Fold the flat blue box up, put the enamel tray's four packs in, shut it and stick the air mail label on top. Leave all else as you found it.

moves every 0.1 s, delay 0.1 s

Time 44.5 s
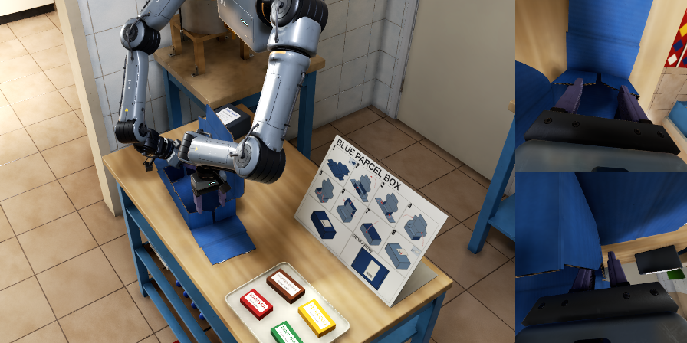C541 R447808617565570531457500590026e410701640 L462801559499600500410499457065e499704498

R497494500493499515500
R496493499491500517500
R495490498491500518500
R491481497489500521500
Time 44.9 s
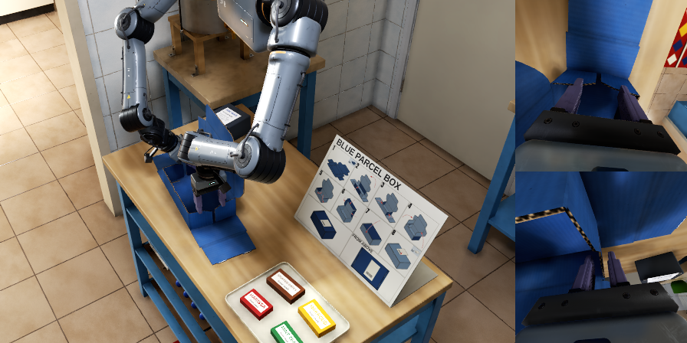C541 R445806617550583524456500590026e403697652 L462801559499600500410499457065e499704498

R485474500489501523474
R476476516492502517500
R471484532495503510500
R470494543497504507500
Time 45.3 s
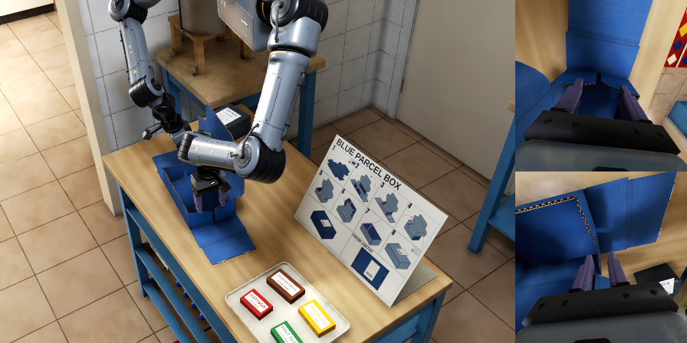C541 R440798617524596512457500590026e397690668 L462801559499600500410499457065e499704498

R474503547497504507500
R477510547497504507500
R480517546497504507500e510487540
R482528541497504507500
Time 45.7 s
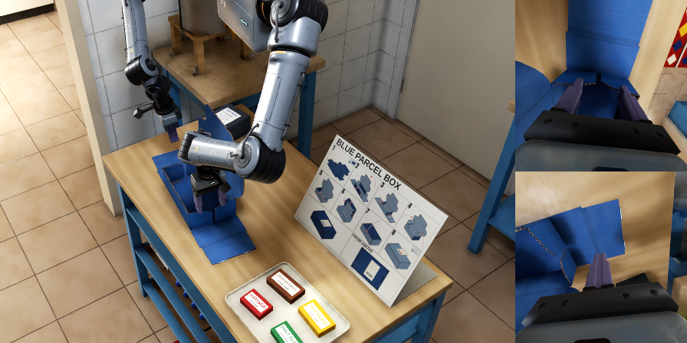C541 R425797637512599505463500593000e398681690 L462801559499600500410499457065e499704498

R485534533497504507500
R491532523498503506500
R495524514498502505500
R498512506
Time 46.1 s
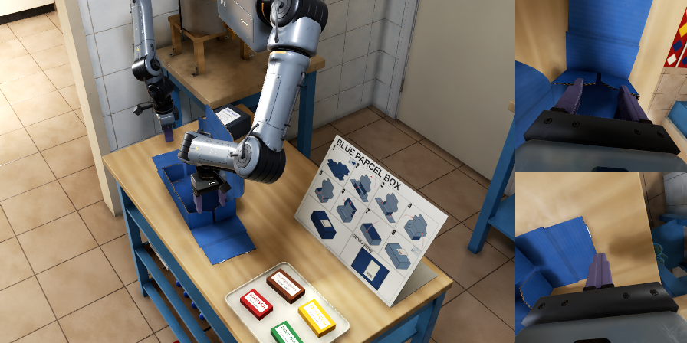C541 R419810652502600501469500595000e403682699 L462801559499600500410499457065e499704498

hold
hold
hold
hold
R500510500
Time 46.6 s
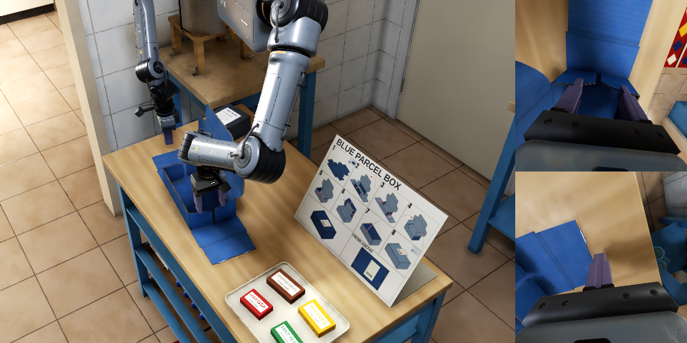C541 R418813653500600500469500595000e404683700 L462801559499600500410499457065e499704498

R499518500500499500500
R501516500
R502509501
R502504498
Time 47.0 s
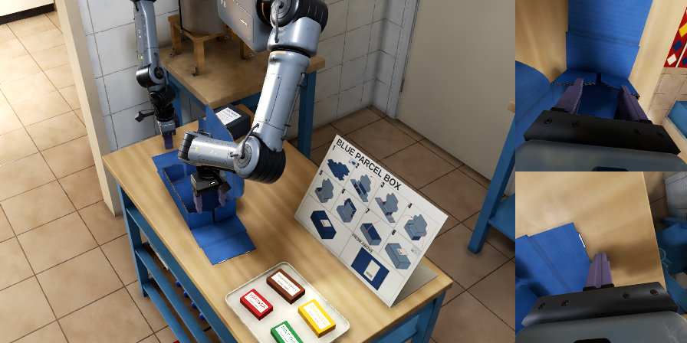C541 R417818653500600500469500595000e405686697 L462801559499600500410499457065e499704498

R503502497
R504501497
R504501496501500499500
R503500497502500494500
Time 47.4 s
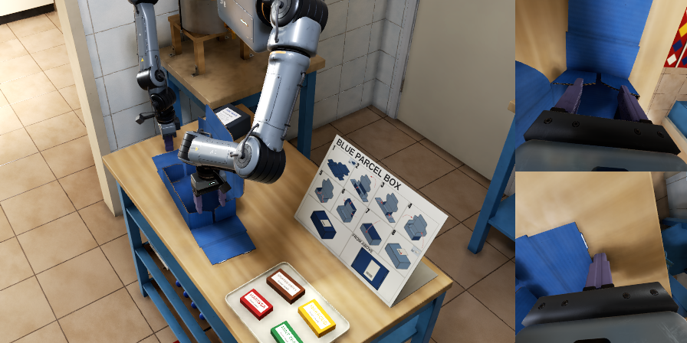C541 R418819651500600500469500595000e405688695 L462801559499600500410499457065e499704498

R502500499503500489500
R502499499505500485500
R502499499506500483500
R502498499505500483500
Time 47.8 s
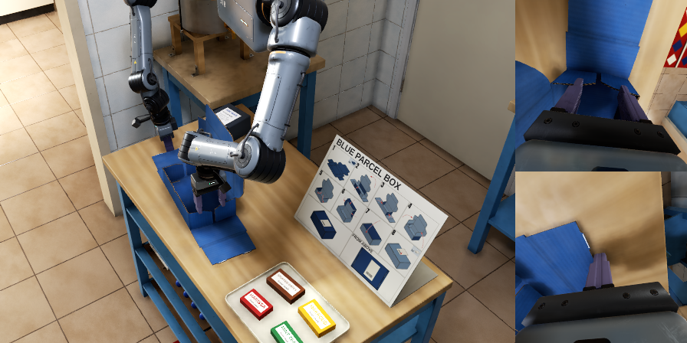C541 R419819651514599505468500595000e403688691 L462801559499600499410499457064e499704498

R502498499504499484500
R502498498499494488500
R501498498493489493500
R501497498489487495500
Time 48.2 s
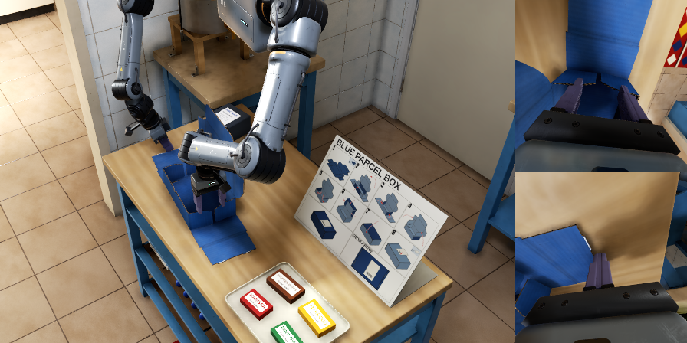C541 R419818650536593511465503594000e401690682 L462801559499600500410499457065e499704498

R502497497488488496500
R502497497488492496500
R503497496487497496500
R503495496484501500500e504490525
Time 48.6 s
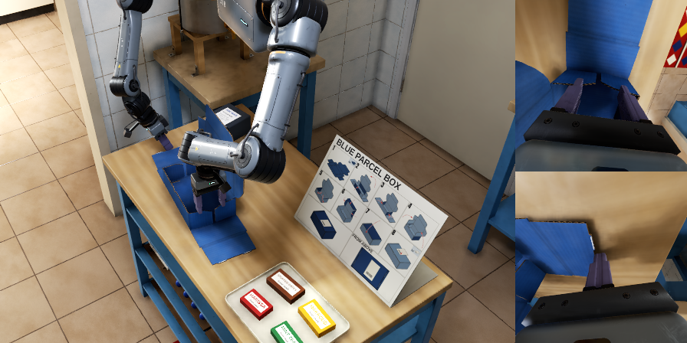C541 R419817650540592504451518586000e400688685 L462801559499600499410499457064e499704498

R503491496482504504500
R504488494482507507500
R504487492484510508500
R505483490488511509500
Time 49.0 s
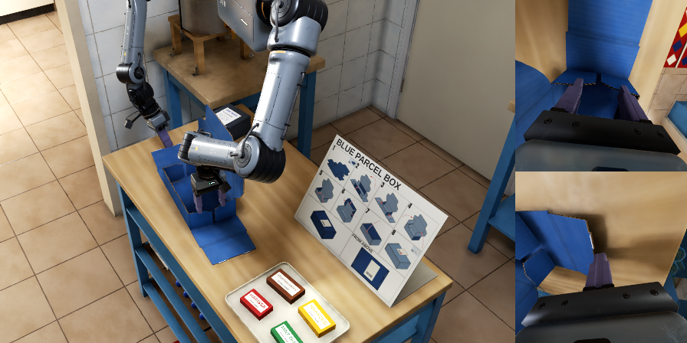C541 R419813649535591479454537581000e403683698 L462801559499600499410499457064e499704498

R507479487492510509500
R510472482495506506500
R514467478497503503500
R516467472
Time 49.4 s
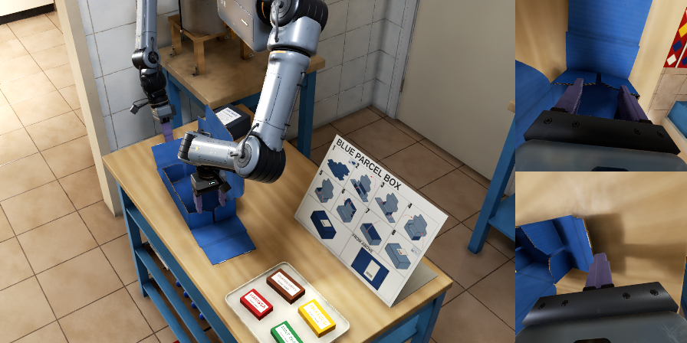C541 R421804644520591463460542581000e409677711 L462801559499600499410499457064e499704498

R517469470500500500540
R517476469500500500540
R517483470500500500540
R517491470499500499540e491509483
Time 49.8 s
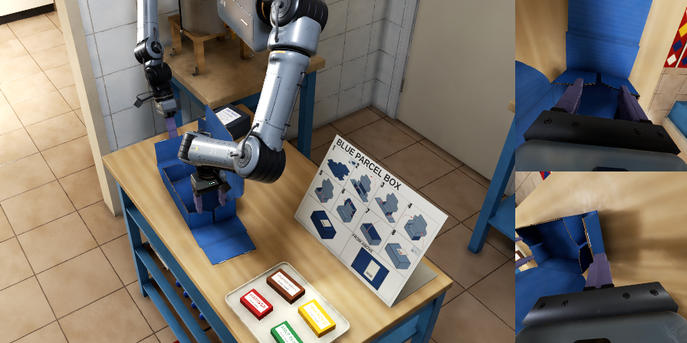C541 R427791632518591463460542582000e408674712 L462801559499600500410499457064e499704498

R516498471499500499540
R516505472500500500540
R515510473
R514513475
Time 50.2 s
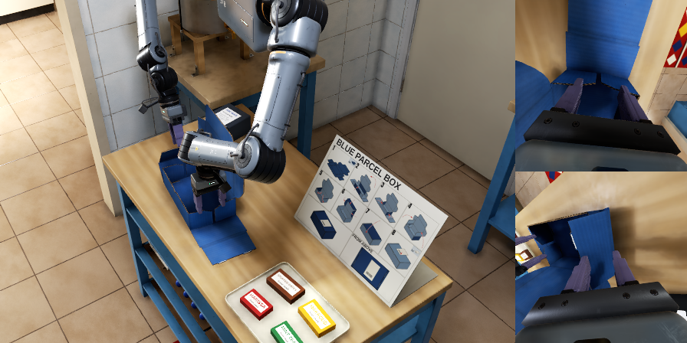C541 R434789619518591462460542581049e405680704 L462801559499600500410499457064e499704498

R513515477
R510518483501500500500
R506520490502500501500
R503521497504500502500
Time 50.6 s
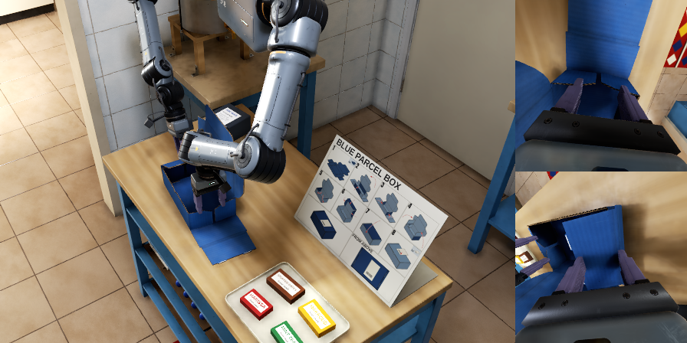C541 R439796608519591462460542581060e404689694 L462801559499600500410499457065e499704498

R501528502507500503500
R499530506510500505500
R502500501499500499500 L502500501500500500500
R503500499
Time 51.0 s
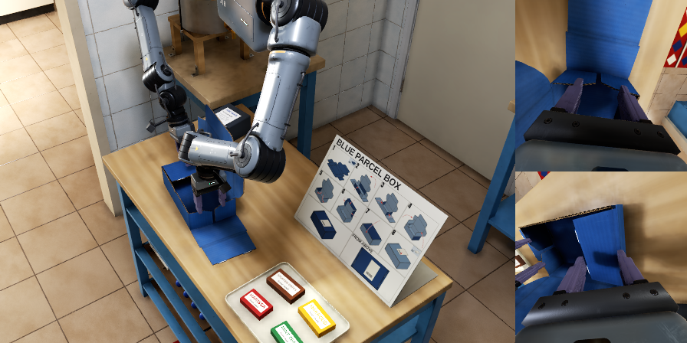C541 R440797607516593468459536584058e404691689 L462801559499600499410499457064e499704498

R504501496497500499496
hold
hold
R501503501
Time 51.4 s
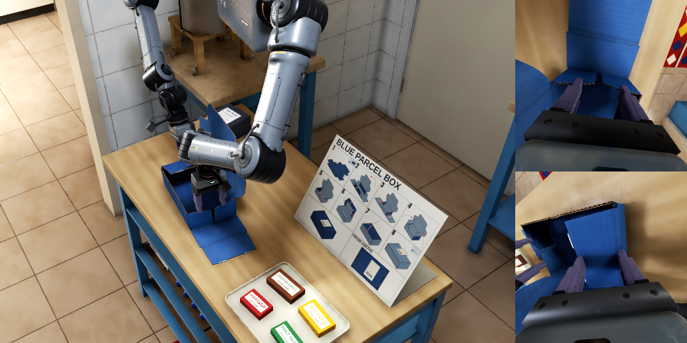C541 R440796606516593467459537584060e404691689 L462801559499600499410499457066e499704497

hold
hold
R500501502500499499514 L502504500500500499500
R500499503 L503506500501500499500
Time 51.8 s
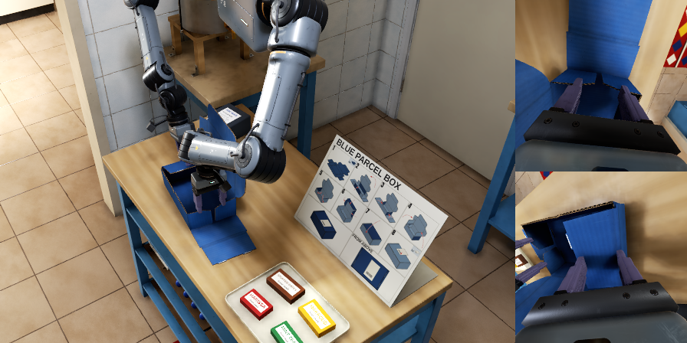C541 R440796606516593466459537583056e404691690 L462801559499600499410499457066e499704497

R499499504498500499500 L504508500
R498500505 L504510499500500499500
R498502505 L505512499
R499505502 L505513499
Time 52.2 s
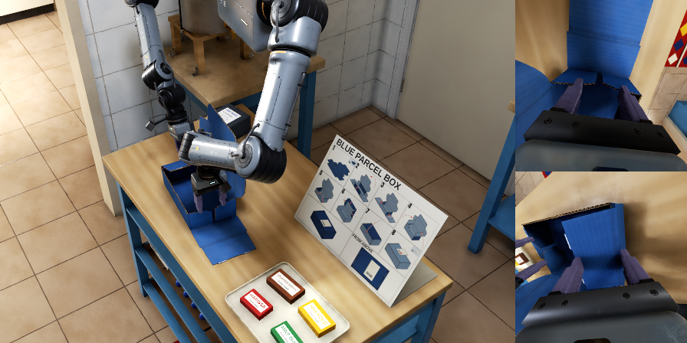C541 R440796608518592465459539583070e404689692 L462801559499600500410500457065e499704497

R500509500
R501513499500500500490 L506513499
R501519499501500500500
R502525499503500501500
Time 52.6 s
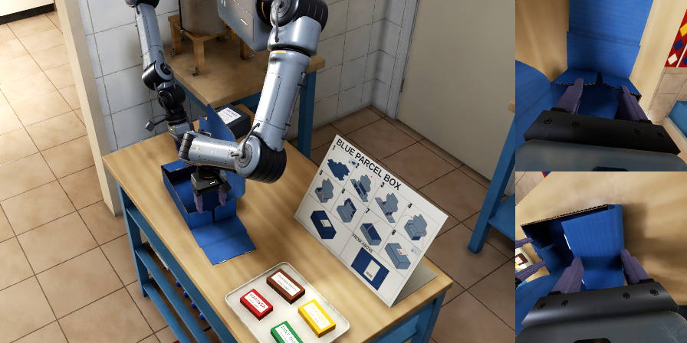C541 R439797608517592465459539583068e405690691 L462801559499600500410499457064e499704497

R502527499507500503500
R502500500500500500500 L502500500500500500500
R502499500
R503501498496500498497
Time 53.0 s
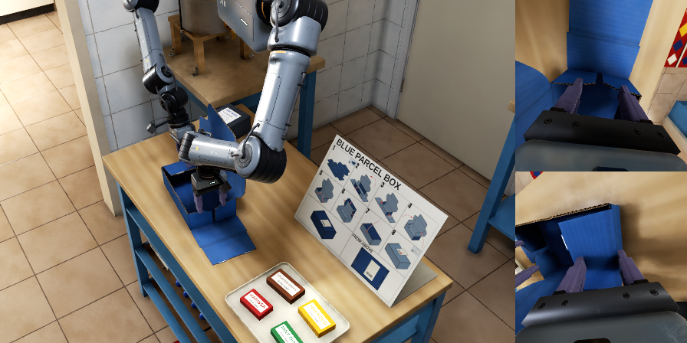C541 R440798607514595471458532585060e404691688 L462801558499600500410499457066e499704497

hold
hold
R500500500505499502525 L502504499500500499500
R499499502510499505500 L503507499
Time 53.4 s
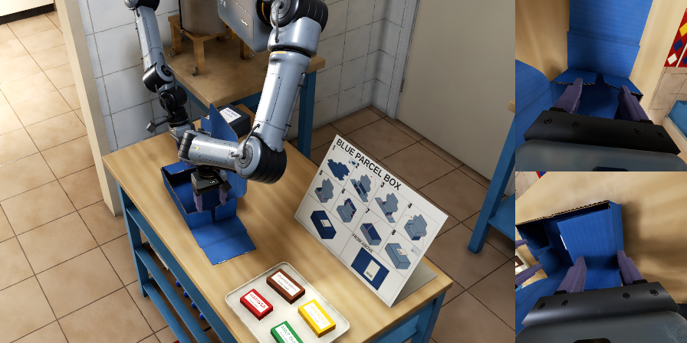C541 R440798607516594468459535584057e404691689 L462801559499600500410499457066e499704497

R498498503510500505500 L503509498
R497498505508500504500 L504510498
R498501504 L504512499
R499503503498500499500 L505514499
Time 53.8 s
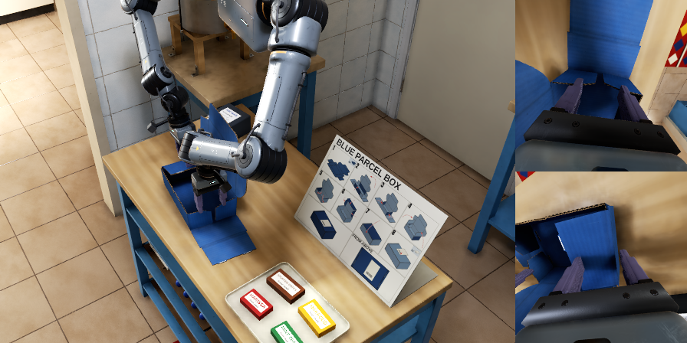C541 R439797609510598481456521587074e403693683 L462801559499600500410499457065e499704497

R501505502493500496500
R501506501490500495500
R502507499489500495500
R502506500490500495500
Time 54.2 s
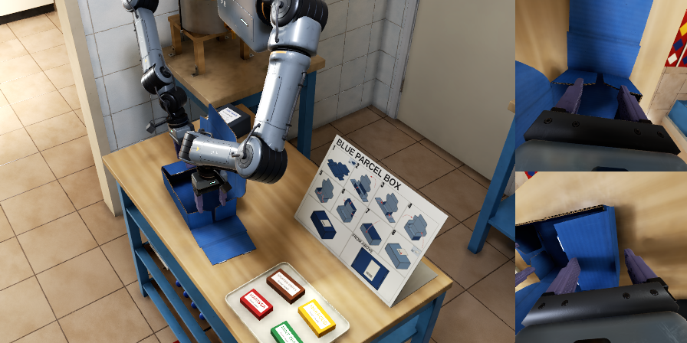C541 R439799609514595473457530585082e404692688 L462801559499600500410499457064e500704497

R501503500494500497500
hold
hold
R501501501
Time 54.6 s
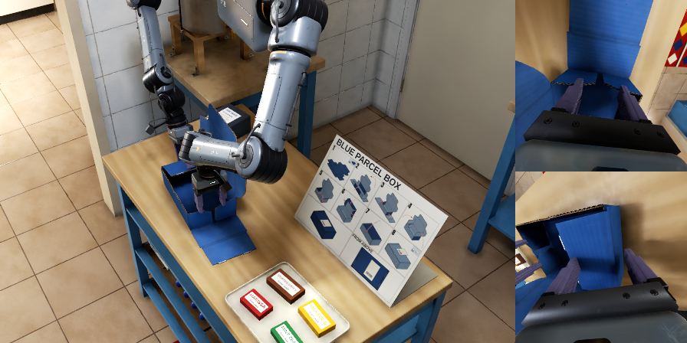C541 R439800608518592464459540582082e406691692 L462801559499600500410499457064e500704497

R501501501500500500478 L505514499500500498495
R501503500501500500500
R502504499 L506513499
R502505498502500501500
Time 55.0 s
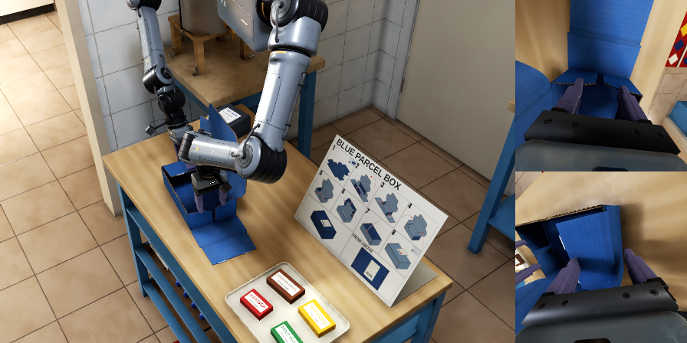C541 R439801608518592465459540582082e406692691 L462801559500600500410500457063e499704497

R502505498 L506511500
R502505499503500502500 L506510500
R501506500507500503500
R501507501509500504500 L507510500
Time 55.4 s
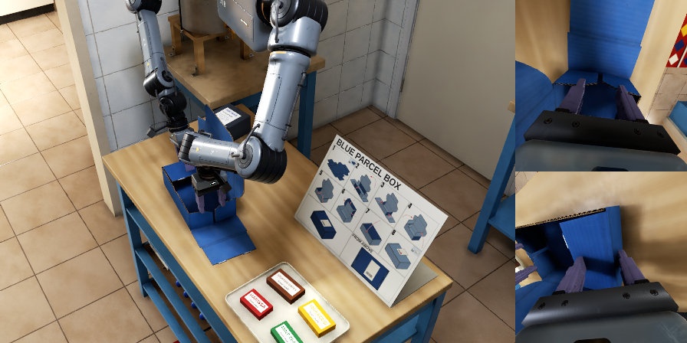C541 R439803607516594469458535584060e406693689 L462801559500600500410500457057e500704497

R501506502506500503500
R501503502503500502500e498500492
hold
hold
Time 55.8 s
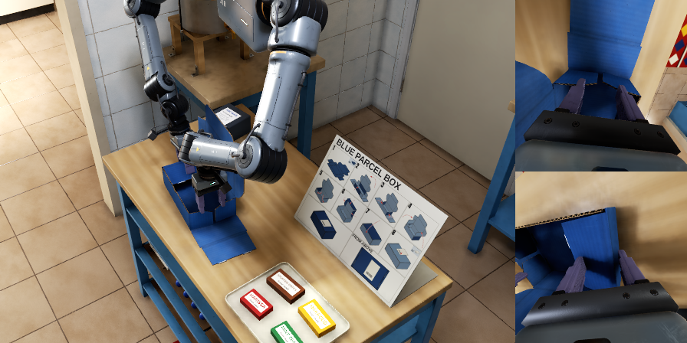C541 R439805607512596476457527586060e405695683 L462801559500600501410500457057e500704497

R503509500510500504500
R503516500518500508478
R503517500516500508500
R500517506511500506500
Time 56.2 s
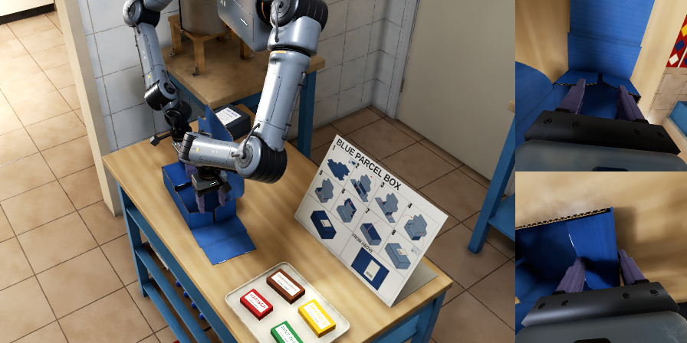C541 R439808607505599491455510589060e406699674 L463801559500600500410500457057e500704498

R499517508506500503500
R499515508503500501472
R500509506502500501500
R501504503502500501490
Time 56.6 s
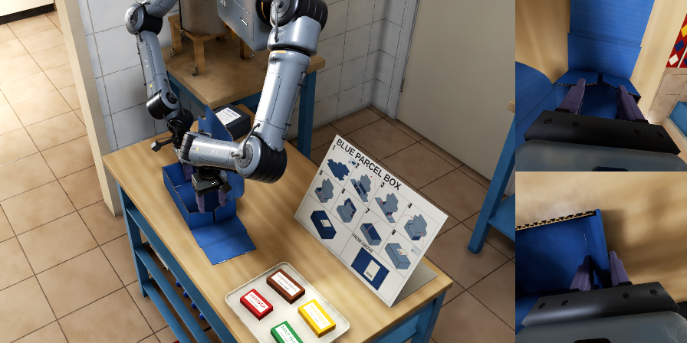C541 R438814610500600499455501589031e408702668 L463801559500600500410500457057e500704497

R500503506
R499502508502500500490
R499502508503500501490
R499502508504500502490
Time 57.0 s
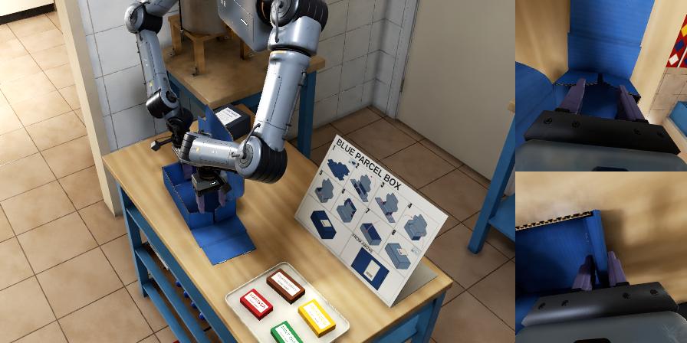C541 R437814611501600498455502589024e408701670 L463801559500600500410500457057e500704498

R499502507504500502490
R500503506504500501490
R500503505504500501490
R501503505503500501491
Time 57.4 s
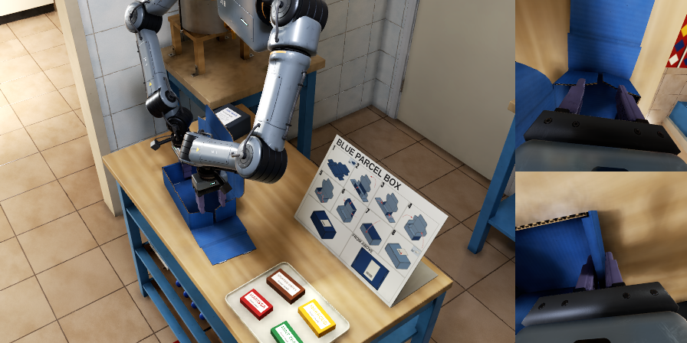C541 R437814612501600499455501590017e408701670 L463801559500600500410500457057e500704497

R501503504503500501492
R501503504503500501492
R502500501500500500492
hold
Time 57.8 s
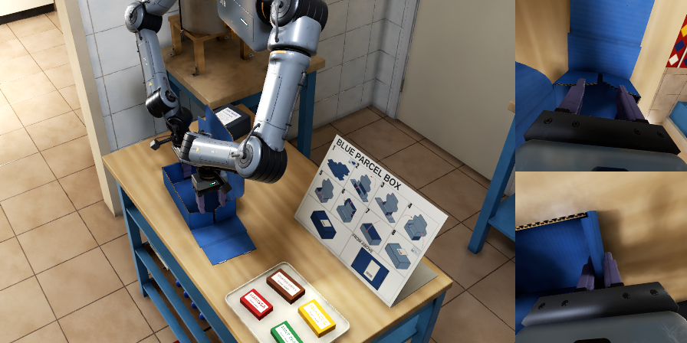C541 R437814612501600499455502590015e408701670 L463801559500600500410500457057e500704497

hold
R502501501
R502500501500500500500
hold
hold
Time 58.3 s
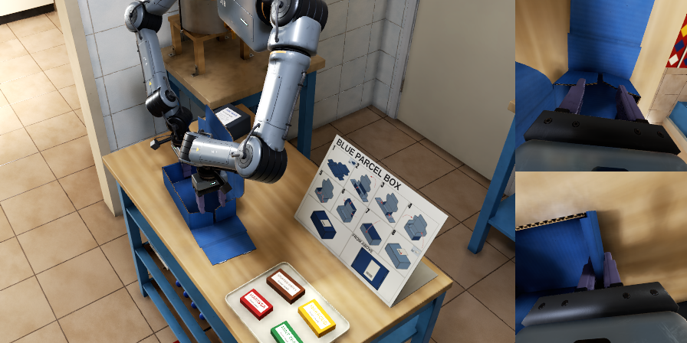C541 R437814612501600498455502590014e407701671 L463801559500600500410500457057e500704497

hold
R502501501500500500510
R502501501500500500503
hold
R502504502502500501500
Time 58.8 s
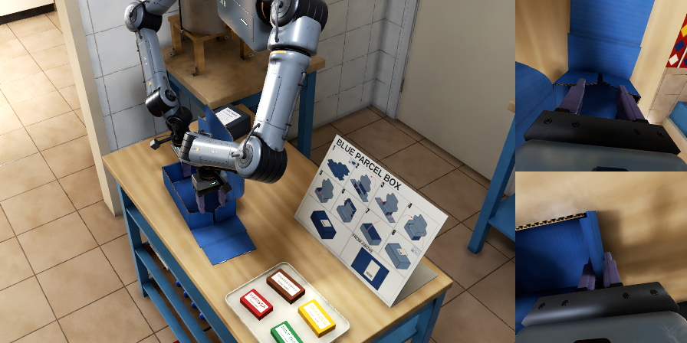C541 R437814612501600498455502590016e407701671 L463801559500600500410500457057e500704497

R501510504503500501500
R501512504503500501500
R501508504
R501506504502500501490
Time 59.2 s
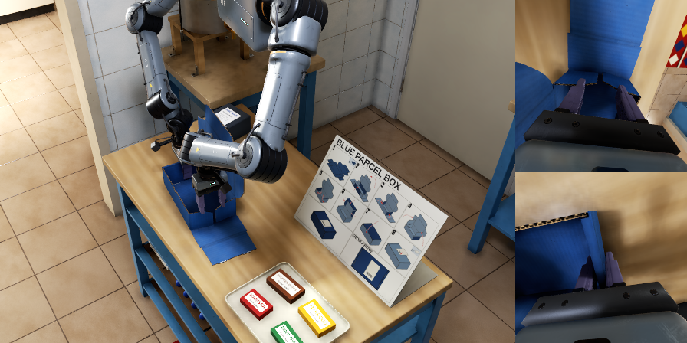C541 R437815612500600500455500590019e408702669 L463801559500600500410500457057e500704498

R501504504502500501490
R502504503502500501492
R502504503501500500492
R502504503501500500493
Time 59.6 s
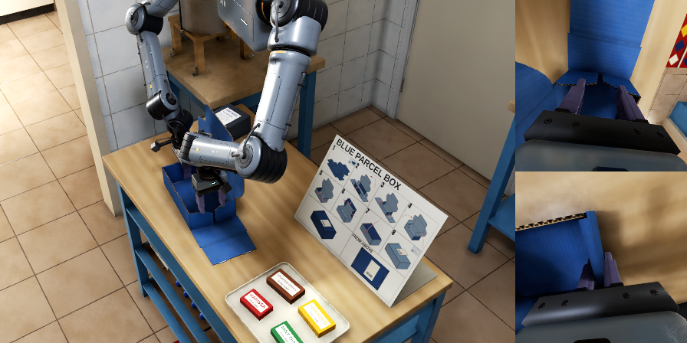C541 R437816612500600500455500589015e408702669 L463801559500600500410500457057e500704497

R502504502502500501493
R502504502502500500494
R502504502501500500494
hold
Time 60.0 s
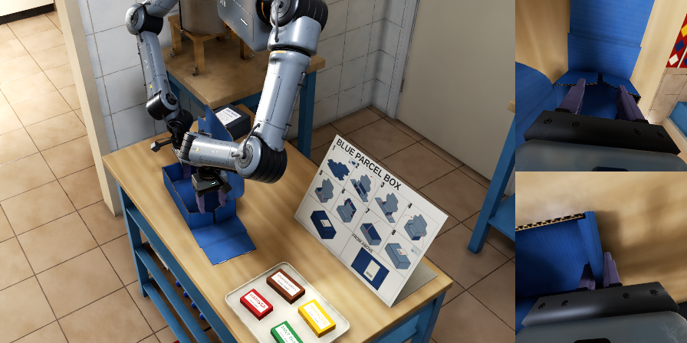C541 R437816612500600501455499589013e408702669 L463801559500600500410500457057e500704497

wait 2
R502505502501500500506
R502507502
R502509502
R502510502
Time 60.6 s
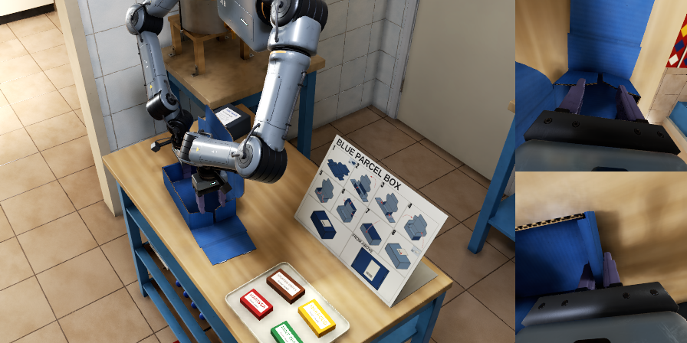C541 R437816612500600501455499589014e409702669 L463801559500600500410500457057e500704497

R502511502
R502512502501500500506
R503512502501500500506
R503510502
